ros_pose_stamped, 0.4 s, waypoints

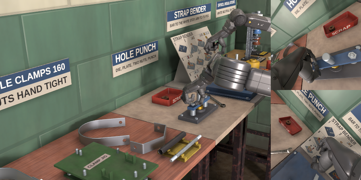R 529 -389 193, 0 0 -100, 100 0 0, 13, tips 17 27 106, 17 67 108, 6 44 74, -9 40 66, -21 39 59. L 552 8 58, -1 1 -100, -100 -5 0, 4, tips 19 -32 106, 19 -60 107, 6 -43 70, -10 -40 62, -21 -39 56. Base. Camera 247 1334 606, 37 -87 -33, -92 -38 -4
right_pose: {position: {x: 0.5295, y: -0.3893, z: 0.1934}, orientation: {x: -0.707, y: -0.707, z: -0.001, w: 0.001}}
right_gripper: {position: 0.0129}
right_thumb: {thumb_x: 0.0170, thumb_y: 0.0274, thumb_z: 0.1065}
right_index: {index_x: 0.0172, index_y: 0.0669, index_z: 0.1082}
right_middle: {middle_x: 0.0063, middle_y: 0.0436, middle_z: 0.0738}
right_ring: {ring_x: -0.0094, ring_y: 0.0397, ring_z: 0.0655}
right_little: {little_x: -0.0208, little_y: 0.0394, little_z: 0.0593}
left_pose: {position: {x: 0.5518, y: 0.0080, z: 0.0583}, orientation: {x: -0.726, y: 0.688, z: 0.004, w: 0.000}}
left_gripper: {position: 0.0044}
left_thumb: {thumb_x: 0.0187, thumb_y: -0.0322, thumb_z: 0.1059}
left_index: {index_x: 0.0189, index_y: -0.0599, index_z: 0.1072}
left_middle: {middle_x: 0.0064, middle_y: -0.0434, middle_z: 0.0701}
left_ring: {ring_x: -0.0096, ring_y: -0.0398, ring_z: 0.0621}
left_little: {little_x: -0.0208, little_y: -0.0394, little_z: 0.0561}
base: {forward: 0.0000, left: 0.0000, turn_left: 0.000}

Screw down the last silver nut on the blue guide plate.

right_pose: {position: {x: 0.5296, y: -0.3897, z: 0.1932}, orientation: {x: -0.708, y: -0.707, z: -0.001, w: 0.001}}
right_gripper: {position: 0.0124}
right_thumb: {thumb_x: 0.0169, thumb_y: 0.0275, thumb_z: 0.1065}
right_index: {index_x: 0.0169, index_y: 0.0668, index_z: 0.1082}
right_middle: {middle_x: 0.0063, middle_y: 0.0436, middle_z: 0.0732}
right_ring: {ring_x: -0.0094, ring_y: 0.0397, ring_z: 0.0648}
right_little: {little_x: -0.0206, little_y: 0.0394, little_z: 0.0594}
left_pose: {position: {x: 0.5537, y: 0.0083, z: 0.0587}, orientation: {x: -0.407, y: 0.914, z: 0.003, w: 0.000}}
left_gripper: {position: 0.0000}
left_thumb: {thumb_x: 0.0188, thumb_y: -0.0434, thumb_z: 0.1012}
left_index: {index_x: 0.0199, index_y: -0.0489, index_z: 0.1022}
left_middle: {middle_x: 0.0065, middle_y: -0.0434, middle_z: 0.0659}
left_ring: {ring_x: -0.0095, ring_y: -0.0398, ring_z: 0.0581}
left_little: {little_x: -0.0208, little_y: -0.0400, little_z: 0.0530}
